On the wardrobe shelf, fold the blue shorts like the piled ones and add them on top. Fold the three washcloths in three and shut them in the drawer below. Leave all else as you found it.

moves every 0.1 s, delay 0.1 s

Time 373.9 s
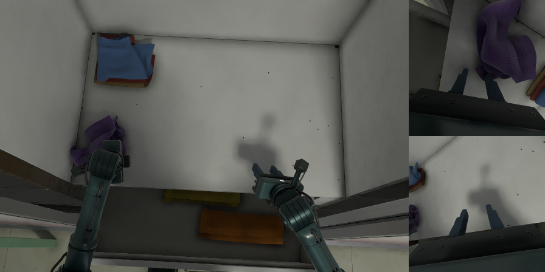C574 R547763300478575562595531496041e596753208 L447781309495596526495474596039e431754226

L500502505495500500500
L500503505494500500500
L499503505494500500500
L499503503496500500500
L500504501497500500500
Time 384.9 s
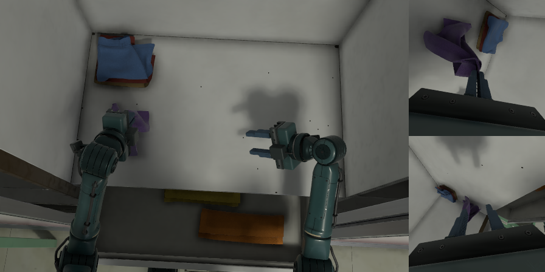C574 R537753316424560525522560423041e574752233 L462737327515571568501431572004e434750238

R496497506492506510500 L513475510506503498500
R496498505492506511500 L513476510506503498500
R496497505492505511500 L513477509506502498500
R496497505491505510500 L513477508506502499500e504492512
R496498505491505510500 L513478508506503499500e503492512
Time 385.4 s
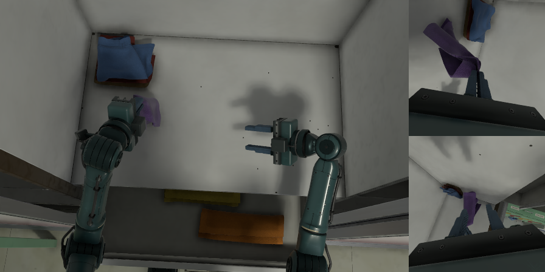C574 R536751319416549524504550413041e570751235 L469725332520563575502424564004e438747245

R496497505492505510500 L512478507505502498500e505492512
R497497505492505510500 L512479507504502498500
R497497505492505510500 L512479506504502499500
R496498504492505511500 L512480506504502499500
R496498505492505511500 L512480506503502499500
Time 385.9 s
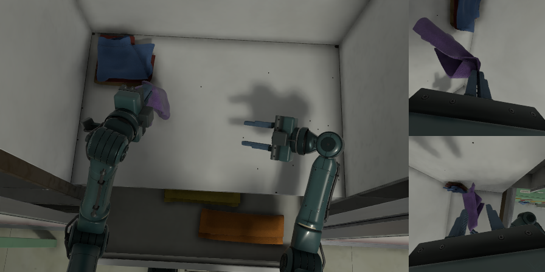C574 R534750321410536525488535407041e566750236 L475713336524557578502419558004e441743251

R496498505491505510500 L512481506503502499500
R496498505491505510500 L512481506504501499500
R496498504492505510500 L512481505504501498500
R496498504492506510500 L512482505504502498500
R496498504491506510500 L512483505503502499500
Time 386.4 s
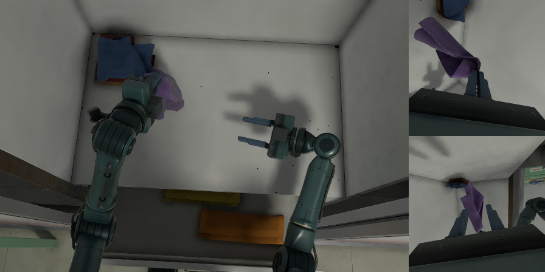C574 R532749324407522529474516405041e562750237 L482703339528552581502416554004e446738257

R496498505491505510500 L512483505503502499500
R496498504493504510500 L511484504503501499500
R498498503496503506500 L507490502503501499500
hold
L500499500
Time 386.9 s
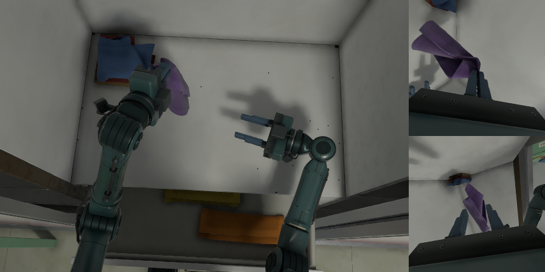C574 R530748326407512533466500406041e558750236 L487696341531548582502413550004e449734261

R500500500500500500500 L500500500500500500500
L500500500
hold
hold
hold
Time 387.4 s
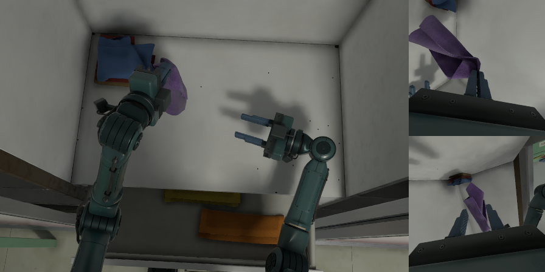C574 R530748326407512534466500406041e558750236 L487696341531548582502413550004e449734261

hold
hold
hold
hold
hold
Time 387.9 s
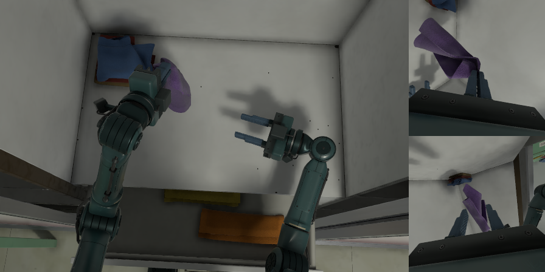C574 R530748326407512534466500406041e558750236 L487696341531548582502413550004e449734261

hold
hold
hold
hold
hold
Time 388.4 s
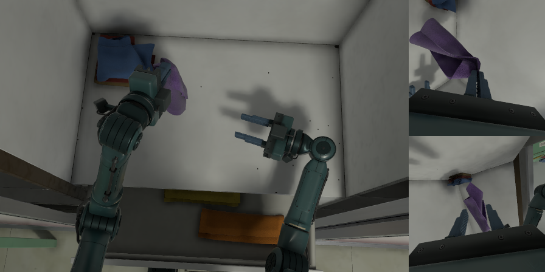C574 R530748326407512534466500406041e558750236 L487696341531548582502413550004e449734261

hold
hold
hold
hold
hold
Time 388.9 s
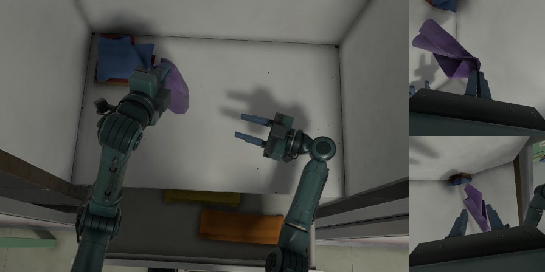C574 R530748326407512534466500406041e558750236 L487696341531548582502413550004e449734261

hold
hold
hold
hold
hold
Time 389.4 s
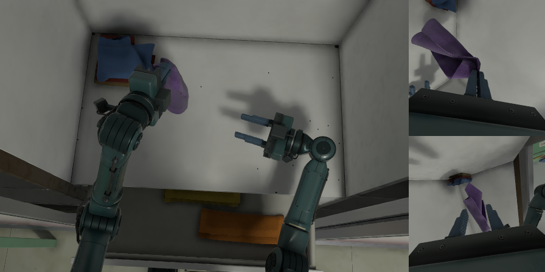C574 R530748326407512534466500406041e558750236 L487696341531548582502413550004e449734261

hold
hold
hold
hold
hold
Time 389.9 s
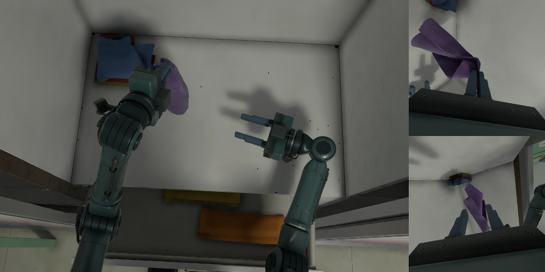C574 R530748326407512534466500406041e558750236 L487696341531548582502413550004e449734261

hold
hold
hold
hold
hold
hold
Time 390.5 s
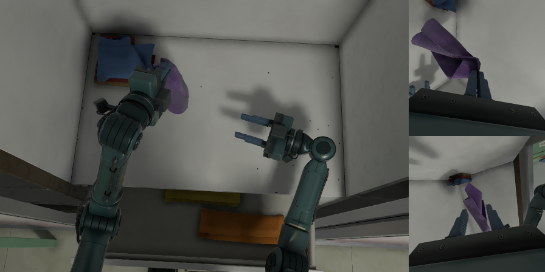C574 R530748326407512534466500406041e558750236 L487696341531548582502413550004e449734261

R499500500
R497500502500502501500 L502499499500497500500
R495499505501503502500 L505499498501494500500
R495499506501503503500 L506499498501492501500e505500501
R494498507501504503500 L506500498501492501500
R493499507502504502500 L505499498501492500500
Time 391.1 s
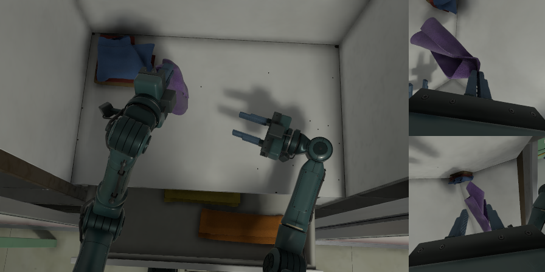C574 R529747327407509537463500407041e556750236 L488696340525548584498413549004e451734261

R494499507502504502497 L506499497501493500500
R495499506501504502497 L506499497501492500500
R494499506501504502500e497500498 L506499497502492500500
R494499506501504502500e500501497 L506499497502492500500
R495499506501503502500e502502497 L505499497501493500500
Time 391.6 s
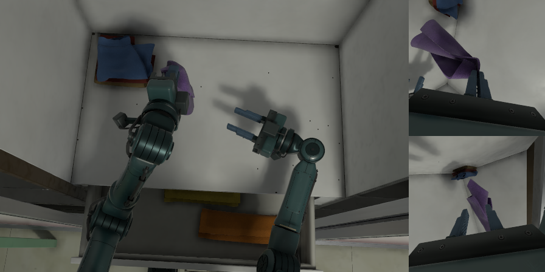C574 R525747331410505543457501410038e553750235 L491696339512546588492412547004e456734262

R497499504501502502500e509504497
R499500502e518505496
Re523505495 L500500500
Re524504496 L501500500500499500500
R499500502500501500500 L502500499500497500500
